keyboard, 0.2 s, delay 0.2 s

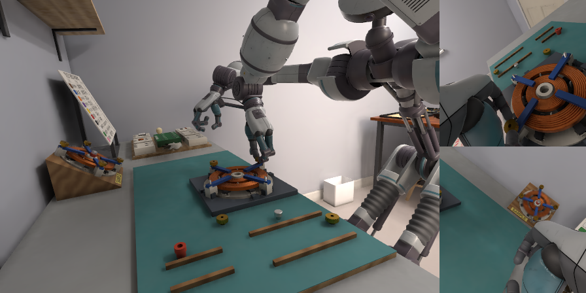R -67 191 1049, 0 100 -1, -88 0 -48, 17, tips 24 32 133, 26 85 135, 9 55 92. L 105 244 738, 1 100 0, -27 1 96, 9, tips 24 -37 133, 26 -79 135, 9 -54 92. Base. Camera 313, -2 25 97, 100 9 0

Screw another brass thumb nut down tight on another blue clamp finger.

L> a2 e24 x9 thumb 0 -2 0 middle 0 0 -4
